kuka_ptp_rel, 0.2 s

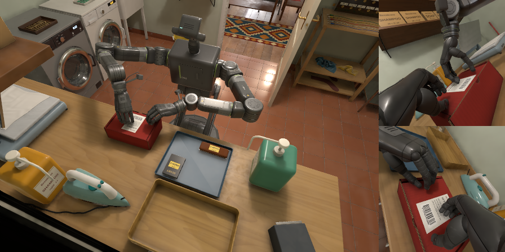R joints 124 48 -96 97 100 -69 15, 540 -177 99, -7 -5 -100, 81 58 -8, 51, tips 15 13 124, 21 80 125, 4 79 125, -12 81 121, -28 82 109. L joints 100 35 -87 118 16 -36 77, 532 -67 103, 50 -53 -69, -47 50 -73, 13, tips 14 -33 124, 20 -61 126, 4 -61 125, -12 -62 122, -28 -64 109. Torso joints 178. Base. Camera 1121 313 897, -61 -18 -77, -32 95 3

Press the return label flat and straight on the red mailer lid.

R: PTP_REL {A1 -0.66, A2 -1.23, A3 0.29, A4 -2.68, A5 0.21, A6 -0.07, A7 -1.51}
R: GRIP(59.8)
R: SET_index({index_x 0.2, index_y 2.0, index_z 0.1})
R: SET_middle({middle_x 0.9, middle_y 0.7, middle_z 0.0})
L: GRIP(32.5)
L: SET_thumb({thumb_x 1.3, thumb_y 1.1, thumb_z 0.0})
